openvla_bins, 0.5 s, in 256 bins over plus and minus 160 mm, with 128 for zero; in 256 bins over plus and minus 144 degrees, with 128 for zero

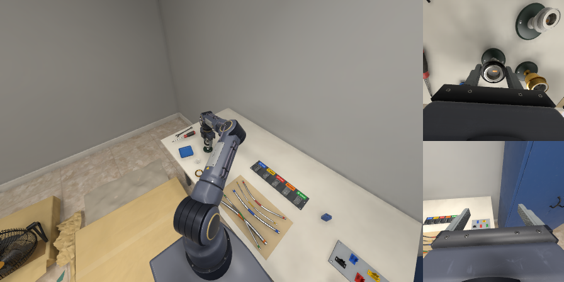R 451 335 -7, 78 -10 62, 57 52 -64, 110. L -26 13 1017, 0 70 71, 63 55 -55, 54. Base. Head 55 45. Camera 800, 0 -71 -71

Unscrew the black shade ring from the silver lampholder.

128 128 128 128 128 128 255 128 128 128 128 116 116 157 128 128 128 128 128
